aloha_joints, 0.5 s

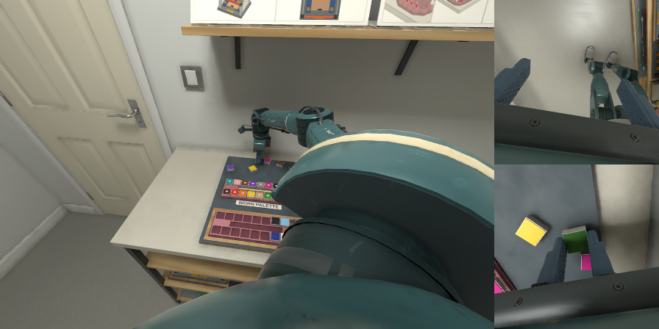R joints 62 60 -81 38 -85 69 -56, 453 -623 41, 1 1 -100, 51 -86 0, 27. L joints -5 120 16 118 121 -84 32, 348 350 357, 0 0 -100, 0 -100 0, 110. Torso joints 493. Base. Head -52 41. Camera 82 -66 589, 47 -59 -66, -78 -62 0
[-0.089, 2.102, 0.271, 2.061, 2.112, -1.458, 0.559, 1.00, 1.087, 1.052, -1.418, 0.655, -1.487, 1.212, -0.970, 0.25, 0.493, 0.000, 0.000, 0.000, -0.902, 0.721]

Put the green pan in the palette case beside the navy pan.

[-0.089, 2.102, 0.271, 2.061, 2.112, -1.458, 0.559, 1.00, 1.061, 1.338, -1.449, 1.287, -1.560, 1.200, -0.602, 0.00, 0.493, 0.000, 0.000, 0.000, -0.901, 0.721]
